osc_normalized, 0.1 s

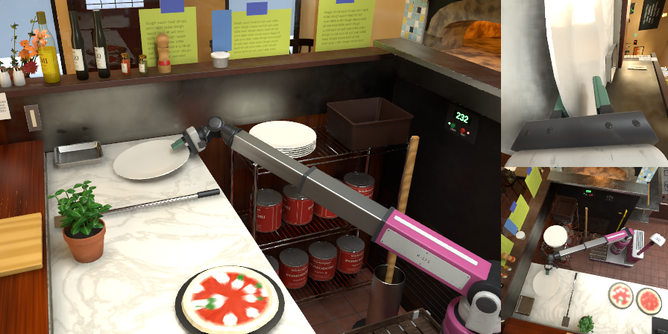R 827 813 1144, 0 91 -41, 0 41 91, 29. Camera -898 1182 1989, 82 -33 -47, -36 -93 1

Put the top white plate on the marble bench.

[-0.001, -0.015, -0.008, -0.065, 0.005, 0.007, 0.32]
